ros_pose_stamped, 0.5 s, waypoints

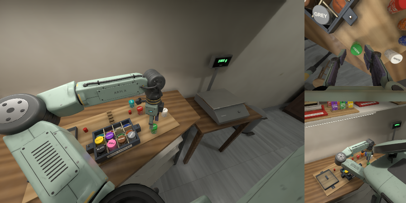R 542 -194 923, 0 1 -100, 74 -67 -1, 50. Base. Camera 232 -38 1354, 69 -34 -64, -44 -90 0
pose: {position: {x: 0.5419, y: -0.1944, z: 0.9231}, orientation: {x: -0.915, y: -0.404, z: -0.001, w: 0.005}}
gripper: {position: 0.0501}
base: {forward: 0.0000, left: 0.0000, turn_left: 0.000}

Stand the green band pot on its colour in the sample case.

pose: {position: {x: 0.5416, y: -0.2004, z: 0.9143}, orientation: {x: -0.915, y: -0.403, z: 0.000, w: 0.002}}
